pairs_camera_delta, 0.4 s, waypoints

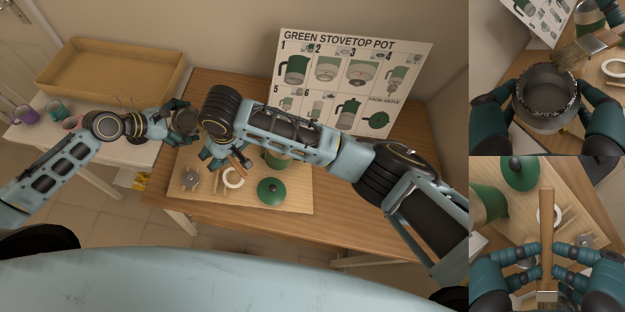R -23 -3 605, 1 34 94, -78 59 -21, 10, tips 19 -13 108, 19 14 108, -19 13 108, -19 -13 108. L -136 -94 654, 67 -13 73, 25 97 -6, 83, tips 19 49 131, 19 -50 132, -19 -53 132, -19 52 132. Base. Head 8 62. Camera 674, 0 -47 -88

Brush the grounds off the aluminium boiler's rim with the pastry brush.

R: position x=+4 y=-47 z=+7 rotation rx=+2.3 ry=-1.3 rz=-12.5 grip=-10 thumb thumb_x=+0 thumb_y=+6 thumb_z=-3 index index_x=+0 index_y=-10 index_z=-6 middle middle_x=+0 middle_y=-9 middle_z=-6 ring ring_x=+0 ring_y=+9 ring_z=-6 | L: position x=+0 y=+0 z=-1 rotation rx=+0.0 ry=+0.0 rz=+0.1 grip=-15 thumb thumb_x=-1 thumb_y=-13 thumb_z=+1 index index_x=+1 index_y=+24 index_z=+0 middle middle_x=+1 middle_y=+26 middle_z=+0 ring ring_x=+1 ring_y=-25 ring_z=+0 | base forward=+0 left=+0 turn_left=+0.0
